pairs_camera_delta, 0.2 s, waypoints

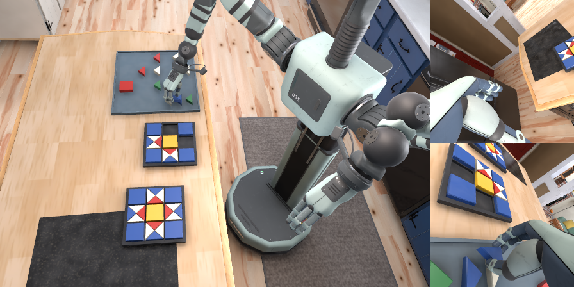R -169 -188 1282, -8 57 82, -61 62 -49, 18, tips 13 24 104, 20 53 106, 5 55 105, -8 35 48. L 195 139 660, -8 57 82, 82 -43 38, 81, tips 13 10 103, 18 -89 104, 3 -89 105, -11 -90 102. Base. Camera 1021, 8 -56 -82

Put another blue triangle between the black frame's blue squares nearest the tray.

R: position x=-3 y=+39 z=-27 rotation rx=+1.4 ry=-10.0 rz=-14.8 grip=-15 thumb thumb_x=+1 thumb_y=+9 thumb_z=-2 index index_x=-1 index_y=-5 index_z=-1 middle middle_x=+0 middle_y=-3 middle_z=-1 ring ring_x=+0 ring_y=+1 ring_z=-1 | L: position x=+0 y=+0 z=+0 rotation rx=+0.1 ry=+0.0 rz=+0.0 | base forward=+0 left=+0 turn_left=+0.0
